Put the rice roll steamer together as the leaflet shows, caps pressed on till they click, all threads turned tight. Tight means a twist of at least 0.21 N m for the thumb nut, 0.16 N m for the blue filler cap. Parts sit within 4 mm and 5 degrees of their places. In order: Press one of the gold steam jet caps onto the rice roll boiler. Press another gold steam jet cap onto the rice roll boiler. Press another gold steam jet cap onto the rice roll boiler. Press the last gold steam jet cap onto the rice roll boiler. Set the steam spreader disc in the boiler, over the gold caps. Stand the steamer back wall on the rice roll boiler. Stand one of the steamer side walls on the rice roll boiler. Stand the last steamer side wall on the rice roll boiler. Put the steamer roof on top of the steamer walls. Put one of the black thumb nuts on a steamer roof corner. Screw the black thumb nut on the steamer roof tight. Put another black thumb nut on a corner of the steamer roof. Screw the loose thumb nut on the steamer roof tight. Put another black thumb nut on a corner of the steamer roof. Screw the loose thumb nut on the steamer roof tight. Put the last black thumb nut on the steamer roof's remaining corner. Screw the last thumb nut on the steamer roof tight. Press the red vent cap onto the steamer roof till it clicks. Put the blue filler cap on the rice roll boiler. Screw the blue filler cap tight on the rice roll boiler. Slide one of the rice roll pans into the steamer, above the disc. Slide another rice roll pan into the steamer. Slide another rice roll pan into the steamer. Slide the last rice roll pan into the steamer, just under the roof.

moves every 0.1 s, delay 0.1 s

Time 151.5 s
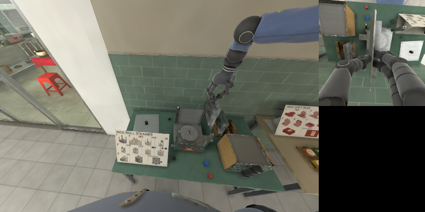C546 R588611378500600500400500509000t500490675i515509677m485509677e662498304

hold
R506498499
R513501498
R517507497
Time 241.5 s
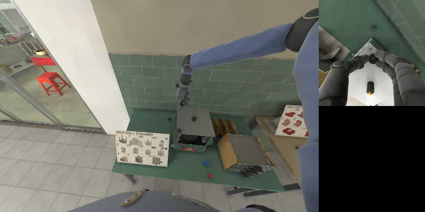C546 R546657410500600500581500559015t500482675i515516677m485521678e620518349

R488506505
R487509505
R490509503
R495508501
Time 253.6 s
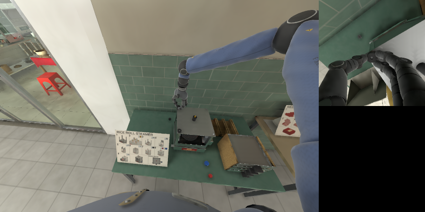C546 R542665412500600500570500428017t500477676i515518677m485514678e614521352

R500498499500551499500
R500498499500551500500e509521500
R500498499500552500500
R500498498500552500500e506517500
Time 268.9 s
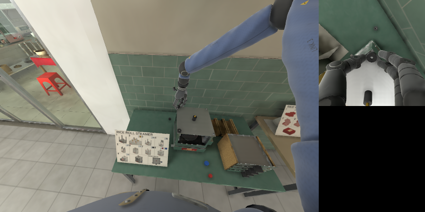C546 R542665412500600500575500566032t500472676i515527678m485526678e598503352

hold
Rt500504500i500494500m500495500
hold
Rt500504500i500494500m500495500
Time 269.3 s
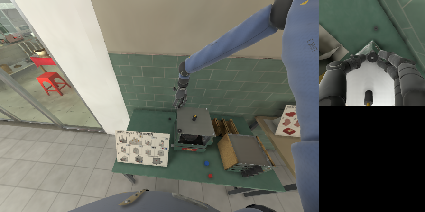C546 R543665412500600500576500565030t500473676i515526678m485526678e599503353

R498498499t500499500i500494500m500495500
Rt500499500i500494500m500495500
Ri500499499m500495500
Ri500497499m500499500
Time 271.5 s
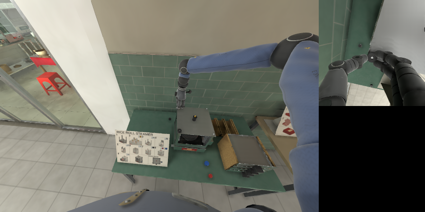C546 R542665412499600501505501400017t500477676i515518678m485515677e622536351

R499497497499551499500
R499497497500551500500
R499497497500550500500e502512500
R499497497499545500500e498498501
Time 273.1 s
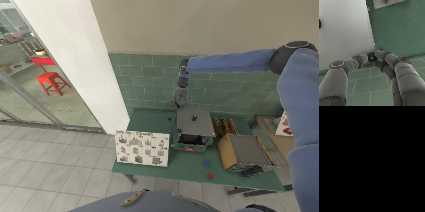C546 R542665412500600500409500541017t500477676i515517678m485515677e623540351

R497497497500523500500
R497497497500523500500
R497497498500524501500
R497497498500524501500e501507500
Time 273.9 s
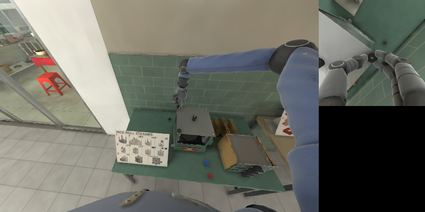C546 R542665412500600500456500590016t500478675i515517678m485515677e622539351

R498497499500524500500
R498497499500524500500m500479491
R498497499500524500500
R498497499500524500500
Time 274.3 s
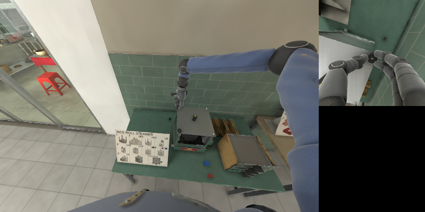C546 R542665412500600500488500599015t500479675i515515678m485517678e623541352

R499497499500522500500e503505499
R499498499501514500500
R499498499500499500500
Rt500525489i500480490m500477490
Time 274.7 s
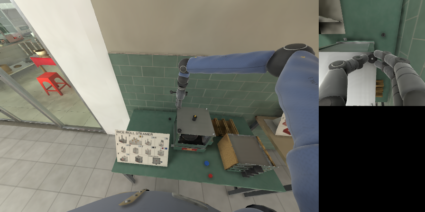C546 R542665412500600500516500599015t500479675i515514678m485518678e624543351

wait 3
Rt500522491i500481491m500479491
Rt500510496i500491496m500490496
Rt500499500i500501500m500501500
Rt500498500i500502500m500502500
Rt500498500i500503500m500502500
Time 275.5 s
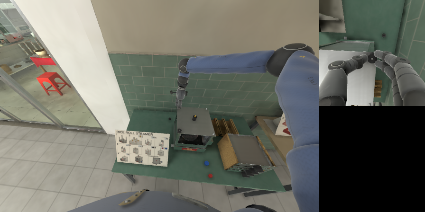C546 R542665412500600499511501599018t500477675i515516678m485519678e624543352

Rt500497500i500503500m500503500
Rt500497500i500503500m500503500
R499497499t500496500i500506500m500506500
R498489498501500500500t500493501i500512500m500508500
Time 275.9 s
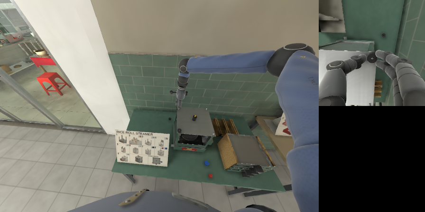C546 R542665412500600499512501599025t500474675i515519678m485522678e624543352

R498479499501499500500t500496501i500510500m500507500e500480498
R497471501501497500500t500497501e495469499
R495470504500491500500t500499501e493473500
R494480507500476500500e488481503
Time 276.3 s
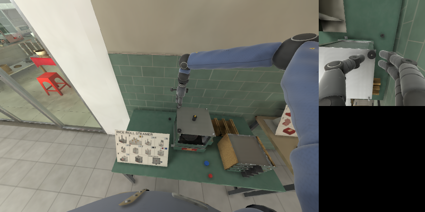C546 R541656413500600501508499600039t500469676i515530678m485530678e623535351

R494492510500462499500e485486505
R493499512500456499500e482490507
R492502512500455500500e482492507
R492504511500456500500e484498507
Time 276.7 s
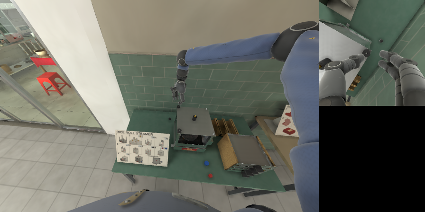C546 R539653418500600500455500589040t500468676i515530678m485530678e618528352

R492504512500457500500e485502507
R493504512500457500500e483499507
R492505512501455500500e480494507
R492505513501455500500e479493507
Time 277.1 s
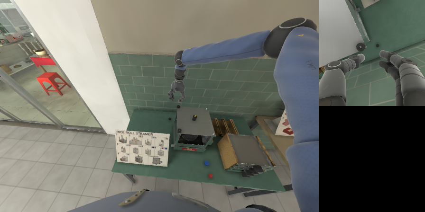C546 R537656423500600500411500545040t500468676i515530678m485530678e611526355

R491505512501454500500e478494507
R493506511501454500500e479494506
R493507510500454500500e477494506
R494507510500454500500e476494506
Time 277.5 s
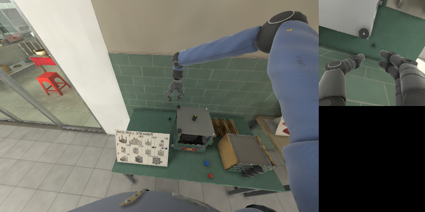C546 R534659428500600500402500479040t500468676i515530678m485530678e602521357

R494508509501454500500
R494511509501455500500e487512507
R494514509501460500500e492523508
R493529510500474500500e493539510
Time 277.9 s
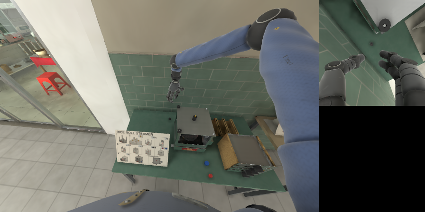C546 R532663433500600500435500424040t500468676i515530678m485530678e595520359

R493542511501489500500e494553511
R495552506e497559509
R498553502501500500500e496552506
R499554499e490546505
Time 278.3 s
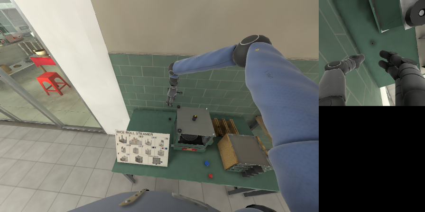C546 R530682436500600500449500414040t500468676i515530678m485530678e592538363

R499552499e488541505
R498552498
R499555498e489550501
R499552499e492554498
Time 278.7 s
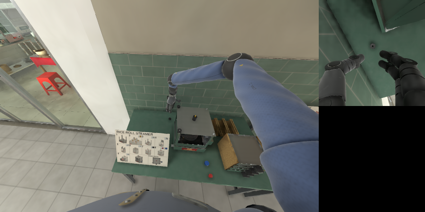C546 R530705436500600500449500414040t500468676i515530678m485530678e588555365

R500549499
R499542499
R499533499
R499524498
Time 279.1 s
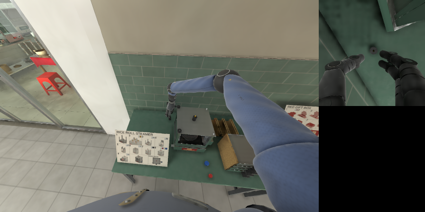C546 R530725437500600500449500414040t500468676i515530678m485530678e584574364

R499516499
R499507500
hold
hold
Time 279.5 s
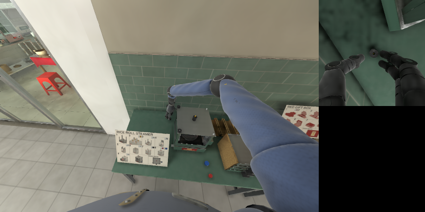C546 R530731437500600500449500414040t500468676i515530678m485530678e582580363

hold
R500506497
R502514495
R502516495
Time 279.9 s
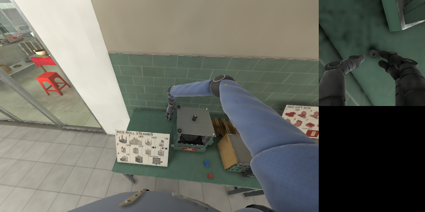C546 R530733436500600500449501414040t500468676i515530678m485530678e582581363

R502511497
R500506497
hold
hold
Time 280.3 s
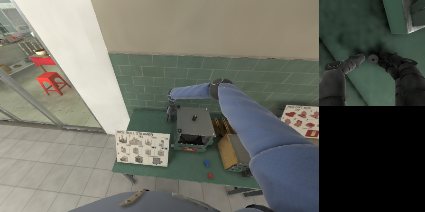C546 R531738435500600501449501414040t500468676i515530678m485530678e581585362

hold
Rt500508500i500491500m500491500
Rt500512500i500488500m500488500
Rt500512500i500488500m500487500
Rt500503499i500497499m500497499
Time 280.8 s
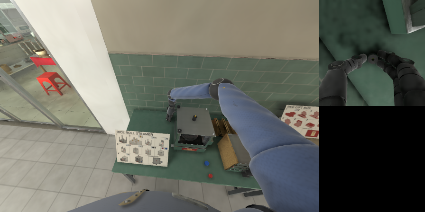C546 R531738435500600501449501414023t500477677i515522678m485522679e581585362

Rt500512494i500491496m500489495
Rt500523489i500484493m500481492
Rt500526488i500482493m500478491
Rt500519492i500488496m500482493
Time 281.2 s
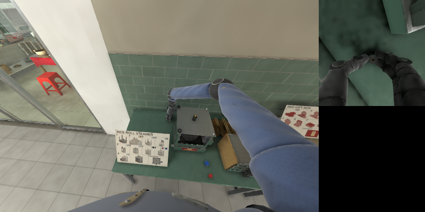C546 R531738435500600501449501414016t500480675i515517676m485521678e581585362

Rt500517493i500491497
hold
hold
R500489499
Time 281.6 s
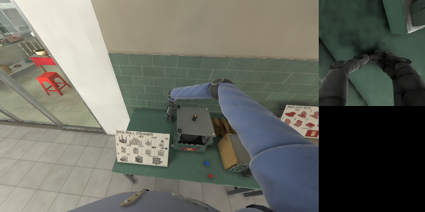C546 R531738435500600501449501414016t500481675i515515676m485521678e581585362

R500478499499500500500
R500467499t500518492m500481492e506479503
R499460499e507472503
R499452499500500500500
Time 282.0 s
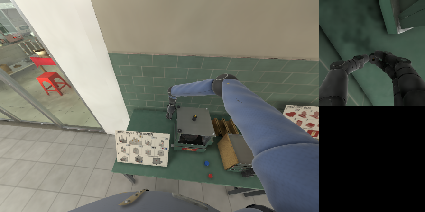C546 R531728435500600500449500414015t500481675i515515676m485521678e584579363

R499447499t500521491i500490496m500478491
R500443499t500524489i500488495m500476490
R500443499t500525488i500487494m500474489
R499443499i500487495e507465500
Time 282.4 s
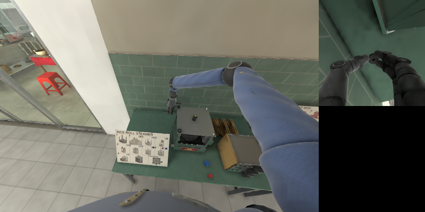C546 R531707435500600501449501414014t500481675i515514676m485522678e592564364

R499443499t500524488e506464500
R499442499e506466498
R500443499e505467497
R504445497i500490496
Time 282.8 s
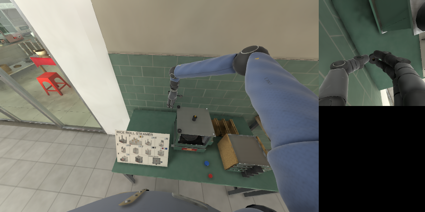C546 R531683435500600501449501414013t500482675i515513676m485522678e597548363

R509446496499498500500
R515456492499490500500
R520468490499481499500
R522479489499475499500
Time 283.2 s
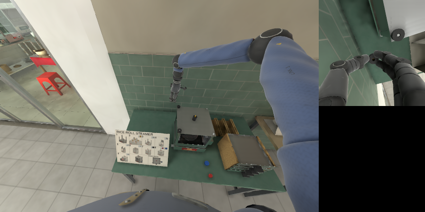C546 R536663433500600501457500410014t500482675i515514676m485522678e604533359

R523487489499473500500e514481491
R524492488500472500500
R526493487500471500500
R528495486499471500500
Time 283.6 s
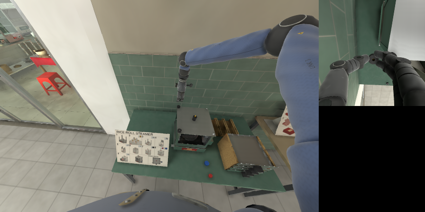C546 R547658428500600501496501400014t500482675i515515676m485522678e611524355

R529496486499472500500e526501488
R529497486500472500500e527504488
R529497486500472500500e527505487
R528496487500472500500i500487495m500473488e526505487
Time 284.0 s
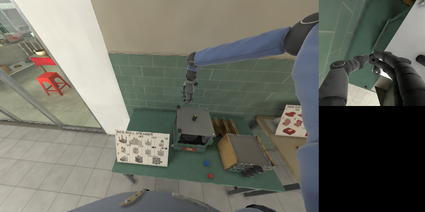C546 R559657423500600500537500407015t500482675i515515676m485522678e621521349

R528497486500472500500e525503486
R528496486500472500500e527507485
R529496485500472500500e525506485
R529496486500473500500e521499485
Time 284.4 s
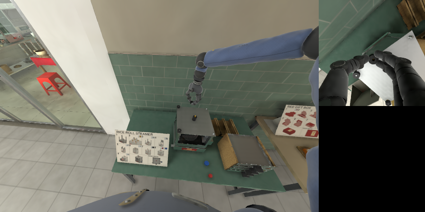C546 R572656418499600500571500430015t500482675i515515676m485522678e633522342

R529496486500472500500e522501484
R528496487500472500500e524508484
R529497486500472499500e523508484
R529496486500471499500e524508482
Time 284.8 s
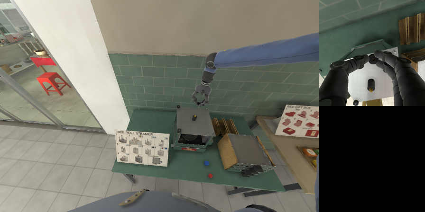C546 R584656413499600500593501464015t500482675i515515676m485522678e644522335

R528496486500472500500e523508482
R527497486499473500500
R525496487500475500500
R522497489500478500500
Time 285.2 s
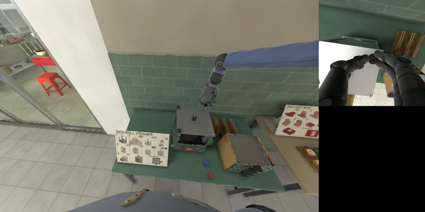C546 R596655407500600500600500504015t500482675i515515676m485522678e653524327

R518498491500482500500
R512502494500487499500
R507506496500491499500
R503505497t500521490i500489496m500474488
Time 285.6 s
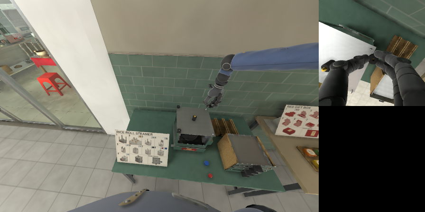C546 R604656404500600500596500528015t500482675i515515676m485522678e658522322

Rt500516494i500494498m500478491
R499498498500500500500t500515494
Rm500479491
Ri500495498
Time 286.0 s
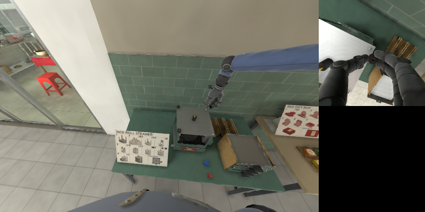C546 R605657404500600500595500531015t500481675i515515676m485522678e658523321

hold
R498499500
R494502504
R489505508
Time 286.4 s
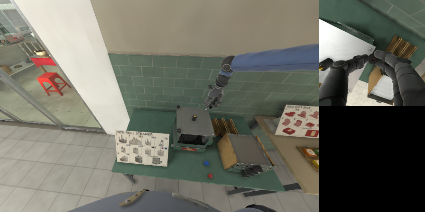C546 R604657404500600500595500530015t500481675i515515676m485521678e658523322

R489508508
R492509505
R496508502
R498505500
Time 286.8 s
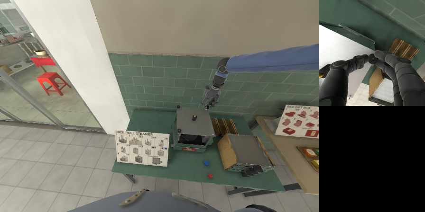C546 R601661407500600499595500530015t500481675i515515676m485521678e655525326

R499504499
R499504499
R499505499
R499505499m500479491
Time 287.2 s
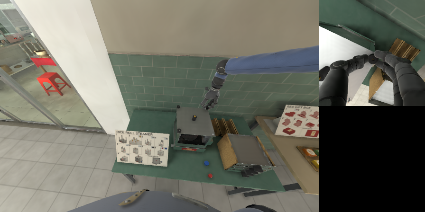C546 R601664407500600500595500530015t500481675i515515676m485521678e654526327

hold
Rt500518492m500479491
Rt500522490i500493498m500477490
Rt500524489i500490497m500475489
R499500499500503500500t500524488m500476489
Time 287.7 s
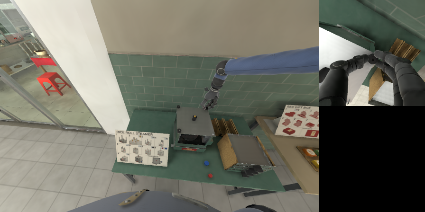C546 R601665407500600500595500530015t500480675i515515676m485521677e654527327

R499500499500518500500t500522490i500492498m500477490e501505500
R500499499500535500500t500521491i500494498m500478491
R500499499500546500500t500519491i500495498m500479491
R501500499500550500500t500518492i500495499m500480492
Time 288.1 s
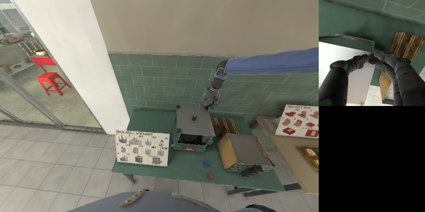C546 R601664408500600500600500497015t500480675i515515676m485521677e655528327

R501499499500551500500i500496499e506517498
R501499499500552500500
R501500498500552500500e504513498
R501499498500551500500
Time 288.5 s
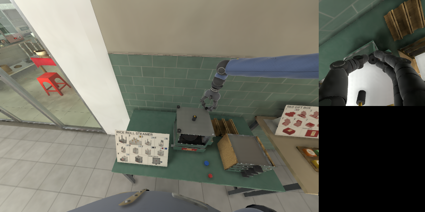C546 R602665408500600500572500430015t500480675i515515676m485521677e658535325

R500499497500551500500
R500499497500551500500
R500499497500551500500
R499499497500551500500e502511499
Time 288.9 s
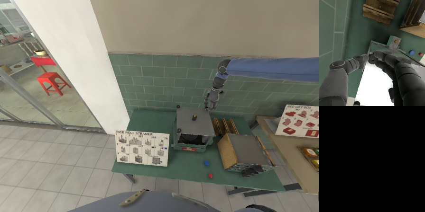C546 R602664408500600500505500400016t500480675i515515676m485521677e660539323

R499499496500551500500
R499499496500550500500t500517493i500497500
R498499496499549500500
R498499496499548500500e500511501
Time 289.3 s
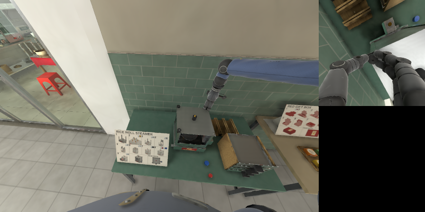C546 R603664407500600501436500423016t500480675i515515677m485520677e661543322

R497499497500548500500e502510499
R497499497500549500500
R497499497500549500500
R497499497500549500500e501510499
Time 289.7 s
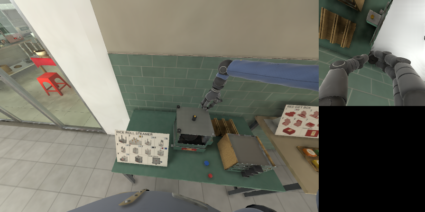C546 R603665406500600500402500483016t500480676i515515677m485520677e662548322

R496499498500549500500
R496499498500548500500
R496499499500548500500e500510501
R496499499500548500500e500508502
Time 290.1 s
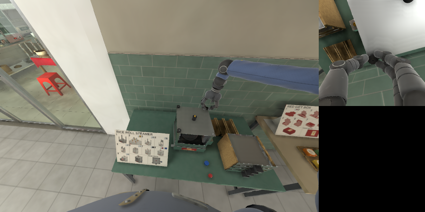C546 R602664406500600500414500551016t500480676i515515677m485520677e663552321

R496499499500549500500e499509502
R496499500500549500500e499511501
R497499500500549500500e499509501
R497498500500547500500e499506501
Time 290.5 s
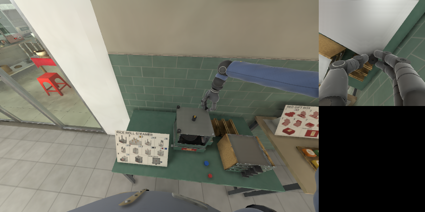C546 R601666406500600500469500595016t500480676i515514677m485520677e663556321

R497499500500543500500
R497499500500536500500
R498499500500520500500
R498499500500507500500e496473505
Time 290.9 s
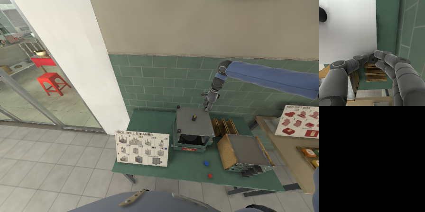C546 R601666406500600500525500597016t500480676i515515677m485521677e663559321

hold
hold
hold
hold
